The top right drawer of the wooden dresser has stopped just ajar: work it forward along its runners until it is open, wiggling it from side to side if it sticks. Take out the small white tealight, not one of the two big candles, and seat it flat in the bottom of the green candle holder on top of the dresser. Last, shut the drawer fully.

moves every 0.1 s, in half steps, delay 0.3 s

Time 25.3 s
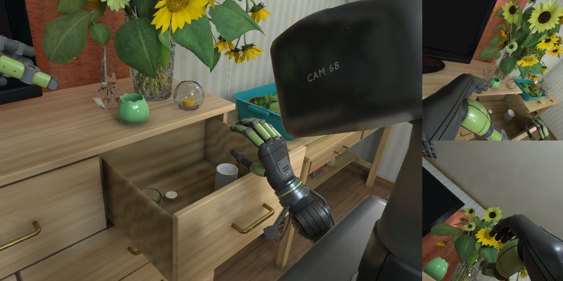C527 R516581409430498571491401487051t515514624i521579625m504579625r488580622l473582609e600649335 L447529349572542555559503419096t515512623i521394624m504394625r487393622l472396602e418581276

R466512539482504465500
R470514534482504465500
R471514530482504466500
R475514525482504466500
R478514522484504465500
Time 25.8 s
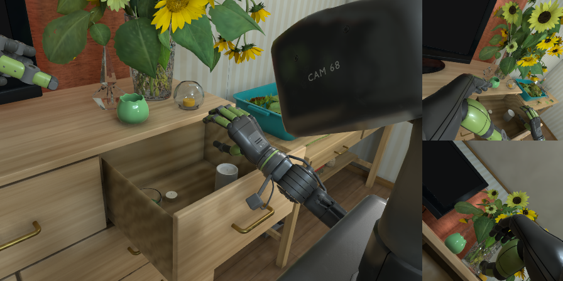C527 R505584422438529573460408503051t515514624i521579625m504579625r488580622l473582609e607635370 L447529349572542555559503419096t515512623i521394624m504394625r487393622l472396602e418581276

R480514521484504465500
R481514519482502465500
R482512517482502465500
R484512516484502467500
R485512514484502467500
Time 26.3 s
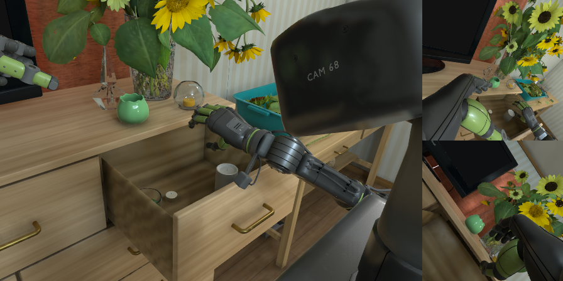C527 R500590430455558568434427519051t515514624i521579625m504579625r488580622l473582609e606616392 L447529349572542555559503419096t515512623i521394624m504394625r487393622l472396602e418581276

R487514513484502467500
R487512513484502467500
R488512511482502466500
R491512509482500465500
R491512509484500465500
